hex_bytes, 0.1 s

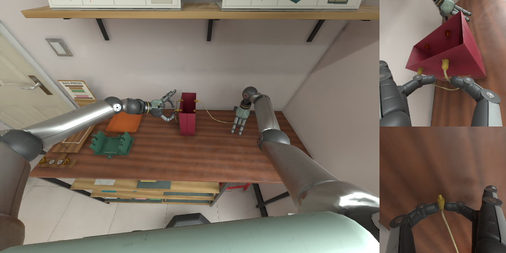R 327 643 569, -1 100 -8, -39 -7 -92, 7, tips 0 -16 128, 23 88 141, 0 9 130, -23 91 139. L -91 495 551, 78 47 42, -1 67 -74, 27, tips 0 23 129, 23 -103 129, 0 -21 131, -23 -103 129. Base. Camera 667, 0 76 65, 100 0 0

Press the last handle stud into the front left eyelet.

8028008057FC801A5CFFF8008137FA8007EB8118007ED7F08007C2823800800800800800800C8B800800800800800800800800800800800800800800800
